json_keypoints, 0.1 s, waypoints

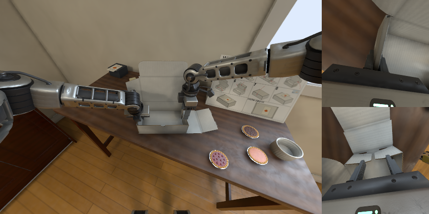R 481 -121 87, -2 1 -100, -100 -2 2, 59. L 494 110 29, 38 0 -93, 2 -100 0, 11. Base. Head 0 46. Camera 119 0 495, 70 0 -72, 0 -100 0
{"right": {"points": [483.7, -122.1, 207.4, 520.5, -120.6, 86.5, 441.5, -122.2, 88.3]}, "left": {"points": [448.5, 109.3, 140.3, 493.9, 94.2, 29.2, 493.2, 125.4, 29.1]}, "base": [0.0, 0.0, 0.000], "head": [0.000, 0.799]}

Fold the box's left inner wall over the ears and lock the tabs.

{"right": {"points": [485.2, -123.6, 198.7, 520.7, -122.7, 77.3, 441.0, -124.2, 80.2]}, "left": {"points": [450.7, 110.5, 131.7, 495.9, 98.3, 20.4, 495.2, 125.5, 20.4]}, "head": [0.008, 0.795]}
